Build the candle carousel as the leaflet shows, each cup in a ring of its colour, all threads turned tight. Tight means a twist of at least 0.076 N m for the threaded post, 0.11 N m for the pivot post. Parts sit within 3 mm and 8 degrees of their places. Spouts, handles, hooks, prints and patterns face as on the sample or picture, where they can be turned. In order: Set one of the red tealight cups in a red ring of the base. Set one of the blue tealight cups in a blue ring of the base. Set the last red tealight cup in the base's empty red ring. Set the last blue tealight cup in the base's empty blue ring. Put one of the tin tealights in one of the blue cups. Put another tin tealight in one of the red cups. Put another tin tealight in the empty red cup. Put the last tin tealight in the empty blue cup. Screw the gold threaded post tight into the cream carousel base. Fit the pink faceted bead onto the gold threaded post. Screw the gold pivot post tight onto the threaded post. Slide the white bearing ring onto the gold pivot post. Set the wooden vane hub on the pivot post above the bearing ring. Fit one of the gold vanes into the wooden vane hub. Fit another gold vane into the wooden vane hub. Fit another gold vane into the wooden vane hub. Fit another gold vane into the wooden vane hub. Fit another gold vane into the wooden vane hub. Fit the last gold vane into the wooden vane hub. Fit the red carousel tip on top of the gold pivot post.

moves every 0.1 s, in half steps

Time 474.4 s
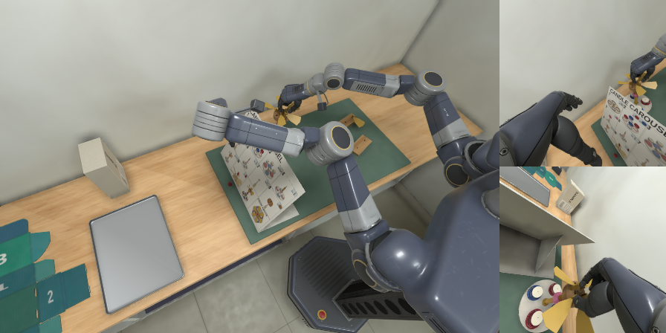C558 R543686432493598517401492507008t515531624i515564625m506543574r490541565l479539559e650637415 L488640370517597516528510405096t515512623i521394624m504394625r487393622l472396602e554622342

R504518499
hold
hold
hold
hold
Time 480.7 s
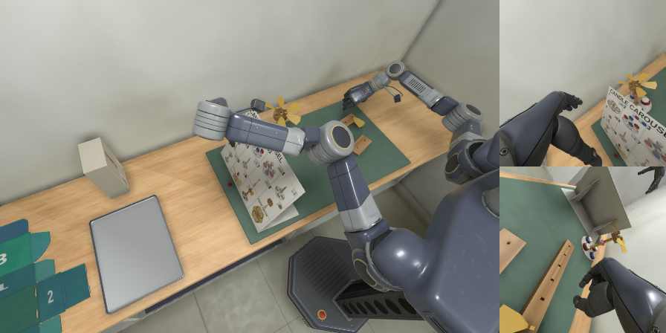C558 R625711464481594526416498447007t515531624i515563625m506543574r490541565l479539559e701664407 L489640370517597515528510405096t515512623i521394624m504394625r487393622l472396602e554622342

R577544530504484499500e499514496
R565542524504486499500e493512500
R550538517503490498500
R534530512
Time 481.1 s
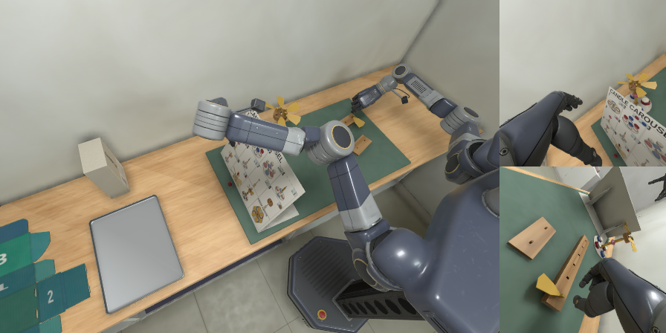C558 R639721469479594527421499439007t515531624i515563625m506543574r490541565l479539559e701667406 L489640370517597515528510405096t515512623i521394624m504394625r487393622l472396602e554621342

R516520505502498499500
R506510498
R500502497
hold
hold
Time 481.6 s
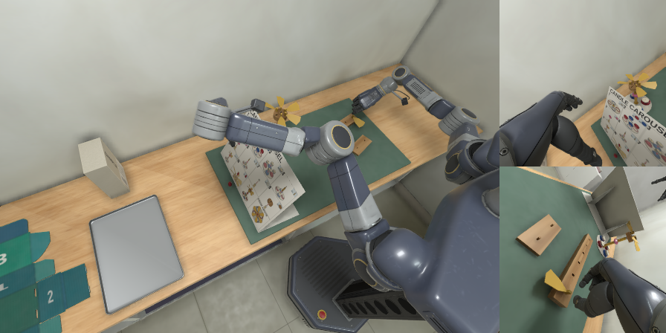C558 R640723470479594527421499439007t515531624i515563625m506543574r490541565l479539559e700668406 L489640370517597515528510405096t515512623i521394624m504394625r487393622l472396602e554622342

R500498497
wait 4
R498498497
R496496495
hold
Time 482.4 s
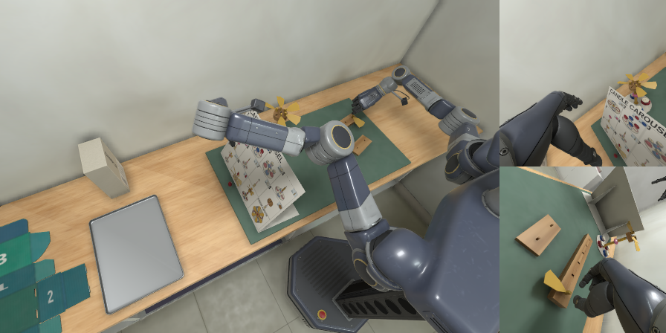C558 R639723470479594527421500439007t515531624i515563625m506543574r490541565l479539559e700668406 L489640370517597515528510405096t515512623i521394624m504394625r487393622l472396602e554622342

R500498497
hold
R500500497
R500512497
R500526500
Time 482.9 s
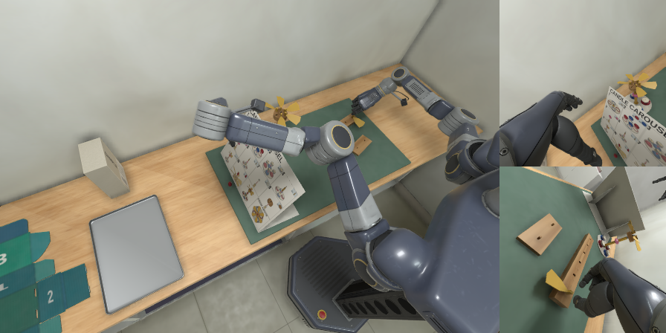C558 R640725470479594527421500439007t515531624i515563625m506543574r490541565l479539559e700669406 L489640370517597515528510405096t515512623i521394624m504394625r487393622l472396602e554622342

R500532500
R500530497
R500520497
R500510497
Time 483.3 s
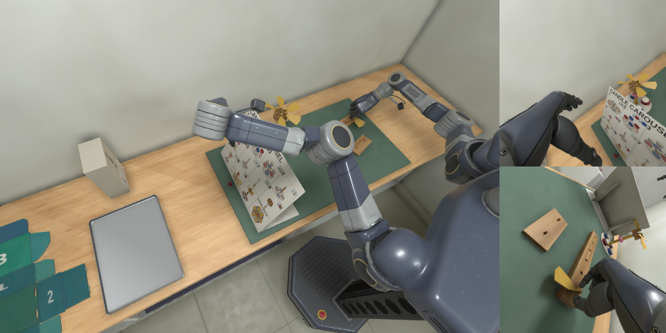C558 R640731470479594527421500439007t515531624i515563625m506543574r490541565l479539559e698672406 L489640370517597515528510405096t515512623i521394624m504394625r487393622l472396602e554622342

hold
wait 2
R499500498t500504500i501496500
hold
R499500496t499504500i500496500
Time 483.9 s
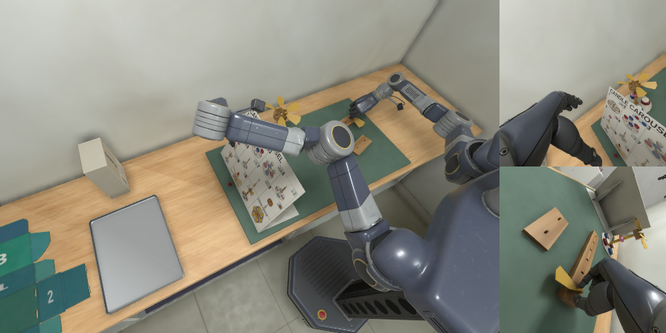C558 R640732470479594527421500439003t516533624i516561625m506543574r490541565l479539559e697672406 L489640370517597515528510405096t515512623i521394624m504394625r487393622l472396602e554622342

Rt499504500i500496500
Rt499504500i500496500
Rt500504500i500495500
Rt500504500i500495500
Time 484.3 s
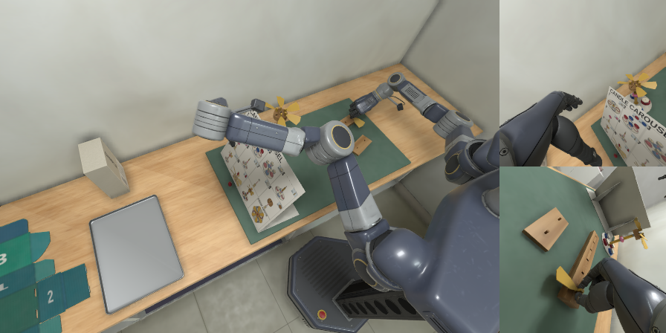C558 R640732470479594527421500439000t515537624i516556626m506543574r490541565l479539559e698672406 L489640370517597515528510405096t515512623i521394624m504394625r487393622l472396602e554622342

R500496497t501504500i501495500
R500490497t501502499i501497499
R499482498t501507497i501493497m500500498r500500499l500500499
R498470497t501510496i502491496m500500497r500500497l500500497e505482504
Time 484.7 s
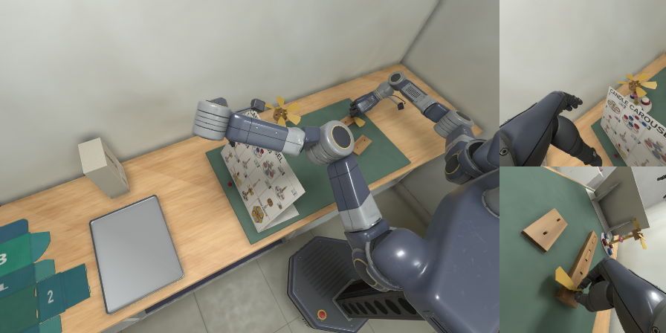C558 R640730470479594527421500439000t515538624i516554626m506543574r490541565l479539559e698672406 L489640370517597515528510405096t515512623i521394624m504394625r487393622l472396602e554622342

R494460495502502499500m500500497l501500497
R480450490500508500500i501491497m500500497r500500497
R462446483500516500500m500500497r500500497l501501497
R445442476501522502500m500500497
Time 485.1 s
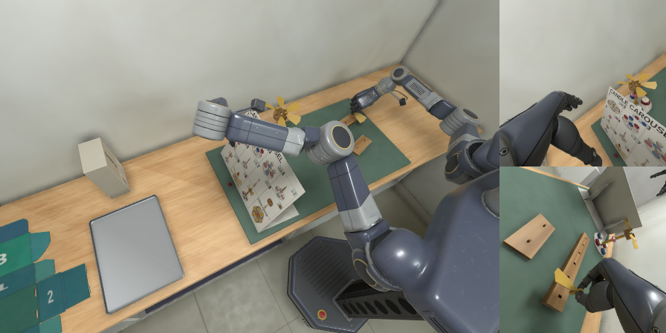C558 R635720469481594529417500444000t515539624i516554626m506543570r490541562l479539556e702668405 L489640370517597515528510405096t515512623i521394624m504394625r487393622l472396602e554622342

R431440472500528503500m500500497r500500497l500500498e514476499
R424442469500534503500m500500497r500501497l500500498
R423446470501536502500
R426450471500536503500m500500497r500501498l500501498
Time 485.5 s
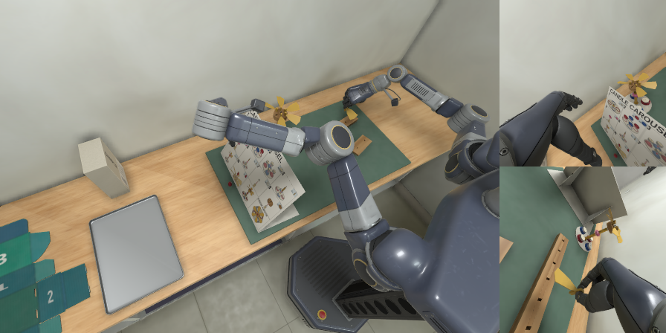C558 R620708463487594533406499466000t515539624i516554626m506544566r490541558l479540553e705662405 L489640370517597515528510405096t515512623i521394624m504394625r487393622l472396602e554622342

R427454470500536503500e486458515
R430458473500538503500m500501498r500501498l500501499e483442518
R431460472500538503500e473440520
R434462472500536503500e461442522
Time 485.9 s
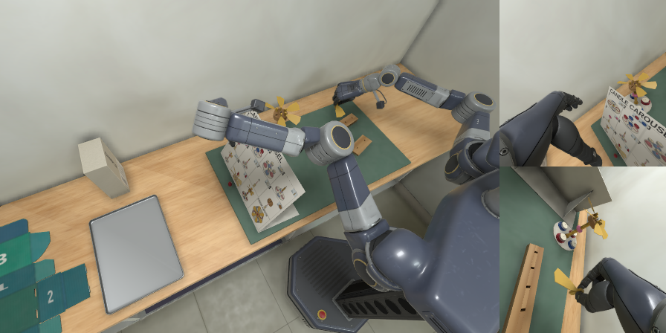C558 R604699458496593535400498493000t515539624i516554626m507544564r490542556l478541551e701651409 L489640370517597515528510405096t515512623i521394624m504394625r487393622l472396602e554622342

R434464475500536503500m500501499r499501499l500501499e453434520
R434466475500538503500e444438519
R435466474500538503500e433446518
R436466475500538503500
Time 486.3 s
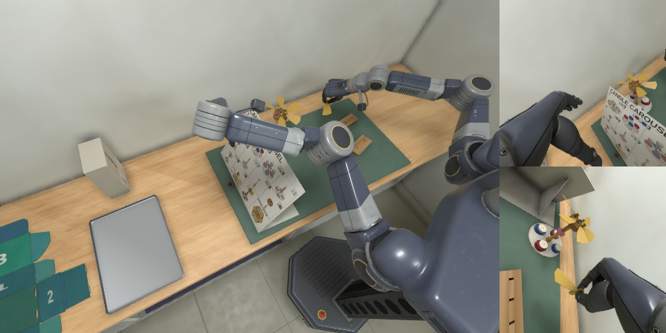C558 R590691453504593535402496520000t515539624i516554626m507545563r490543556l478542551e689637413 L488640370517597515528510405096t515512623i521394624m504394625r487393622l472396602e554622342

R435468476500538503500
R434468475500538503500
R432470473500538503500e402468503
R431470474501538502500
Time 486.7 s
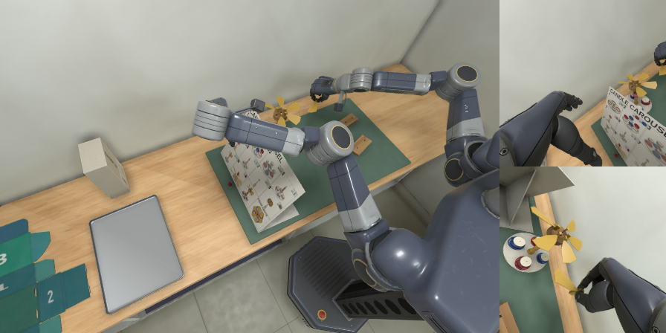C558 R575685448512594533412495547000t515539624i516554626m507545563r490543556l478542551e671629415 L488640370517597515528510405096t515512623i521394624m504394625r487393622l472396602e554622342

R428470474501538502500
R426472471500538503500
R423474470500536503500e381490472
R417476470501536502500
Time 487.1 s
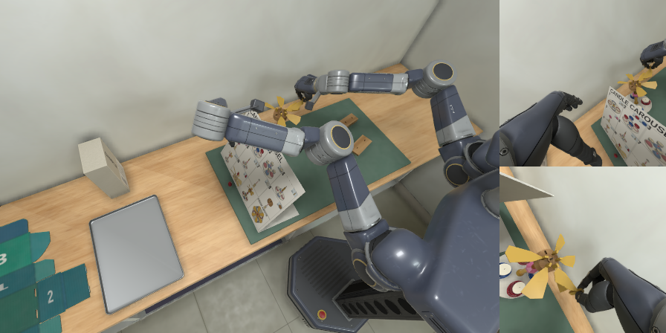C558 R559679442520594528429494570000t515539624i516554626m507545563r490543556l478542551e647626411 L488640370517597515528510405096t515512623i521394624m504394625r487393622l472396602e554622342

R412480469501536502500
R414494469500532500500
R423508470500526500500
R442522476501520502500
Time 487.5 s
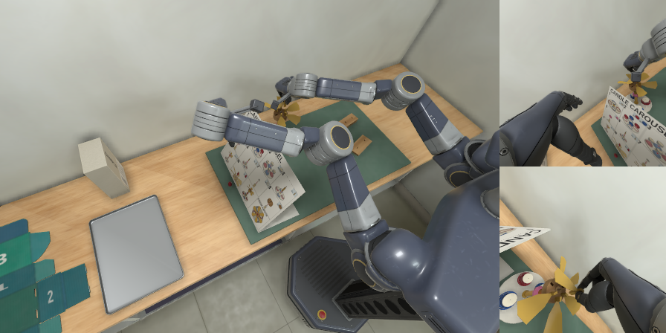C558 R540677435526594522449494586000t515539624i516554626m507545563r490543556l478542551e620630398 L488640370517597516528510405096t515512623i521394624m504394625r487393622l472396602e554622342

R464530485502514503500
R485528494501508502500
R499520498
R503508500501502502500
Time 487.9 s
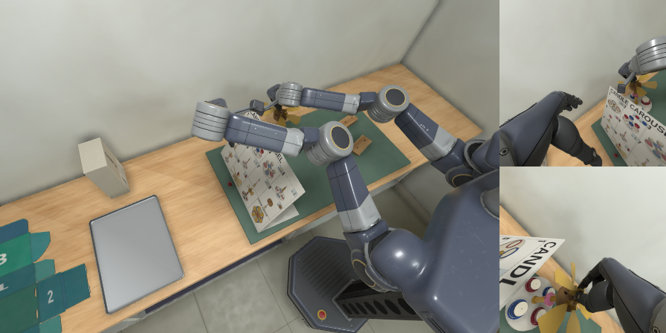C558 R534683433527594520455494589000t515539624i516554626m507545563r490543556l478542551e612635392 L488640370517597516528510405096t515512623i521394624m504394625r487393622l472396602e554622342

hold
hold
hold
hold
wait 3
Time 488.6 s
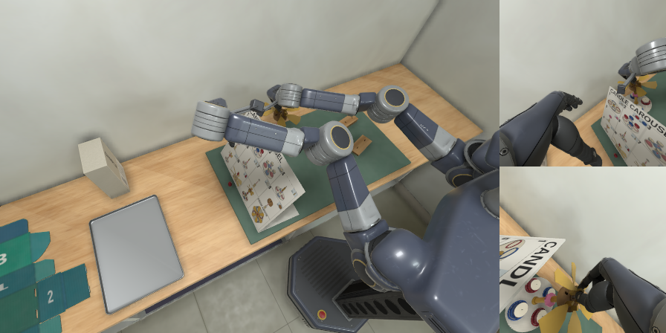C558 R534684433527594521456493589000t515539624i516554626m507545563r490543556l478542551e612635392 L488640370517597516528510405096t515512623i521394624m504394625r487393622l472396602e554622342

R507500500
hold
R506498501
hold
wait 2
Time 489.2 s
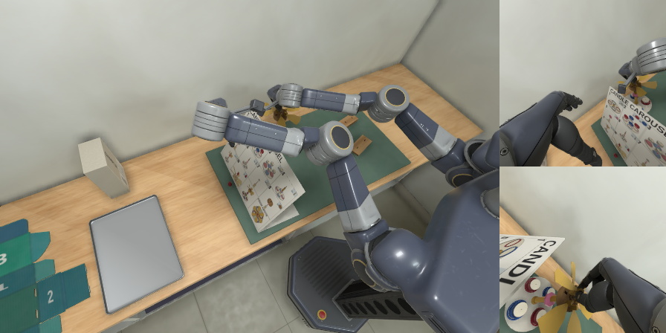C558 R535684434527594521456493589000t515539624i516554626m507545563r490543556l478542551e612635392 L488640370517597516528510405096t515512623i521394624m504394625r487393622l472396602e554622342

hold
hold
R503506500506502501500e495500494
R502510503508504501500
R503506500
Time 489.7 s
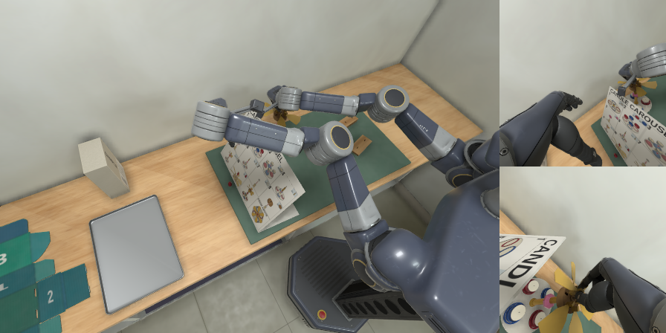C558 R535685434527593524457490590000t515539624i516554626m507545563r490543556l478542551e612635392 L488640370517597516528510405096t515512623i521394624m504394625r487393622l472396602e554622342

hold
R504500499501500502500
hold
hold
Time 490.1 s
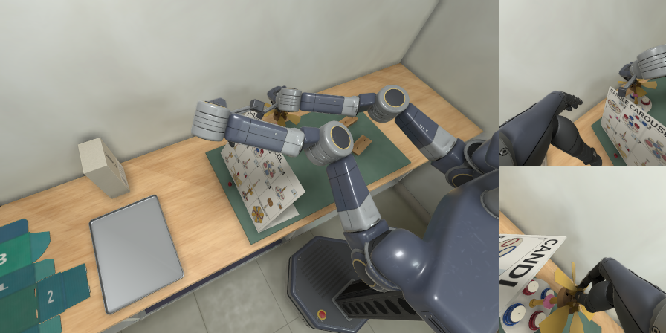C558 R535686434526593524457489590000t515539624i516554626m507545563r490543556l478542551e612635392 L488640370517597516528510405096t515512623i521394624m504394625r487393622l472396602e554622342

hold
R503502498
R503504498499498498500
R502506499
R502504499
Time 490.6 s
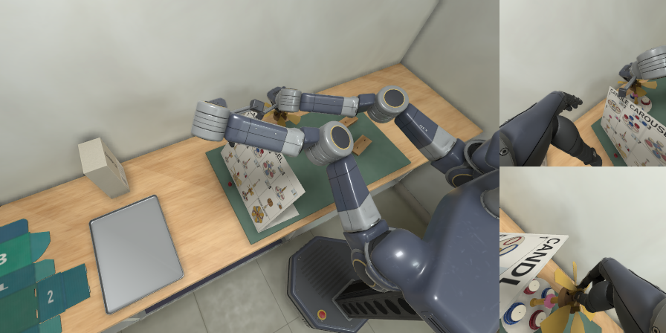C558 R534687434527593524456490589000t515539624i516554626m507545563r490543556l478542551e612636392 L488640370517597516528510405096t515512623i521394624m504394625r487393622l472396602e554622342

R503502498t502508498
R503502498
R504508499
R504510499
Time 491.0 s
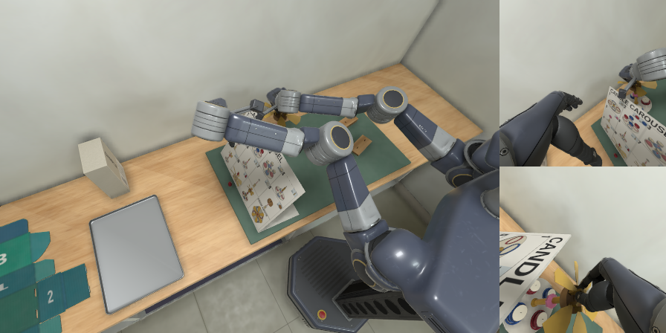C558 R534688434527593524456490589000t515539624i516554626m507545563r490543556l478542551e612636392 L488640370517597516528510405096t515512623i521394624m504394625r487393622l472396602e554622342

R504506499
hold
hold
R502502499t503514495i503486494r500500501l500500501
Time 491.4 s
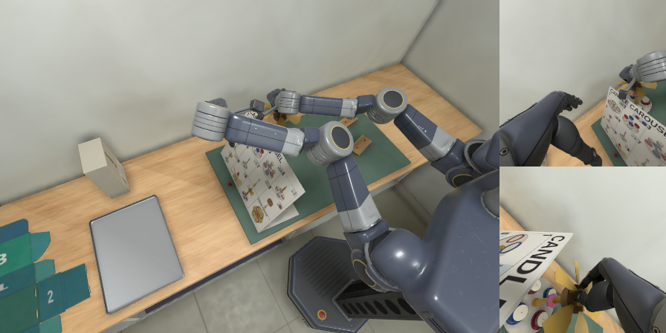C558 R535689434527593524456490589000t515539624i516554626m507545563r490543556l478542551e612637392 L488640370517597516528510405096t515512623i521394624m504394625r487393622l472396602e554622342

Rt503517493i503482492
R503502498t503518493
Ri500481491l501500500
R503504500i495482491r500500499
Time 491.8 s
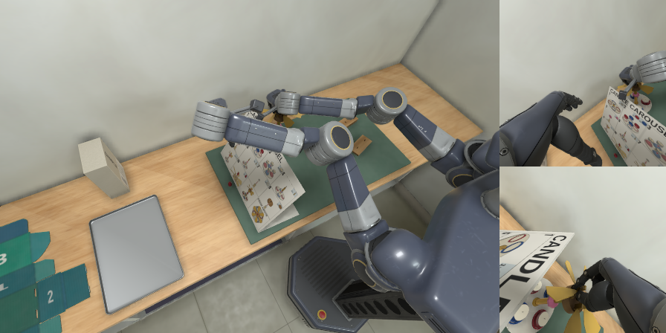C558 R534689434527593524456490589000t513542623i525551625m507545563r490543556l478542551e612637392 L488640370517597516528510405096t515512623i521394624m504394625r487393622l472396602e554622342

R504506502t507515494
Rt511515495i500483492
Rt514516495
hold
